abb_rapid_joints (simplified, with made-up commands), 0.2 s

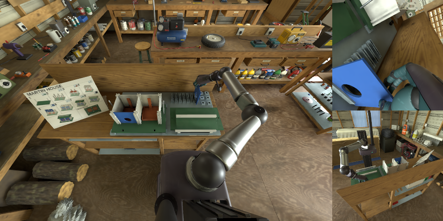R joints 49 89 85 54 -44 66 -106, 709 -117 148, 42 6 -90, -3 100 5, 15, tips 15 31 124, 24 62 125, 6 61 125, -10 40 66, -21 39 60. Torso joints 795. Base. Head 0 56. Camera 14 152 809, 56 0 -83, 0 -100 0
MoveAbsJ [49.5,88.9,85.2,53.7,-43.5,66.0,-106.0], v10, fine, tool0;
g_MoveTo 15.4;
Set_thumb [15.2,31.5,124.2];
Set_index [24.1,62.2,125.2];
Set_middle [6.1,61.5,125.3];
Set_ring [-9.8,40.0,65.6];
Set_little [-21.4,38.6,59.7];
Set_torso [795.4];
Set_base [0.0,0.0,0.0];
Set_head [0.0,56.0];

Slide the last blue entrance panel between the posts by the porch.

g_MoveTo 6.5;
Set_thumb [15.2,35.5,124.2];
Set_index [24.1,57.2,125.2];
Set_middle [6.1,56.4,125.3];
Set_ring [-9.8,40.1,65.4];
Set_little [-21.2,38.6,59.6];
Set_base [-0.1,-0.1,0.0];
